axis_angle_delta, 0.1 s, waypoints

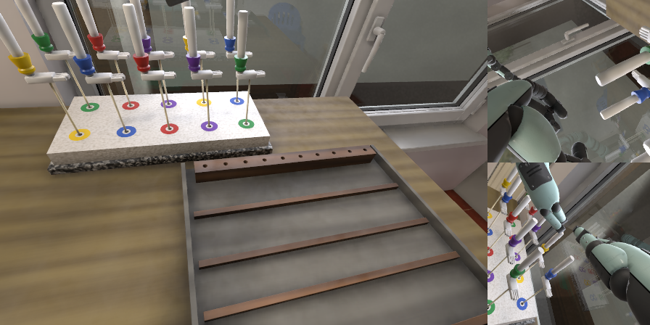R 672 -251 342, 14 14 -98, 68 70 19, 25, tips 47 87 63, 22 121 81, 3 129 86. L 728 -94 330, 88 17 -44, -21 98 -5, 21, tips 14 -16 91, 14 -63 91, 5 -37 62. Base. Head -14 23. Camera 289 -25 373, 67 -23 -71, -23 -97 10

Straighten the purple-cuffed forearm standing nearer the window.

right position: 0.0 0.1 0.0; rotation: 0.14 -0.28 -0.95 0.8; gripper: 2.4; thumb: 0.0 0.0 0.0; index: 0.0 0.0 0.1; middle: 0.0 0.0 0.1
left position: 3.6 5.9 -1.3; rotation: -0.28 0.86 0.43 7.1; gripper: 2.1; thumb: 0.0 0.0 0.0; index: 0.1 0.1 0.1; middle: 0.0 0.0 0.0
base: 0.0 0.0 0.0
head: -0.8 -0.2
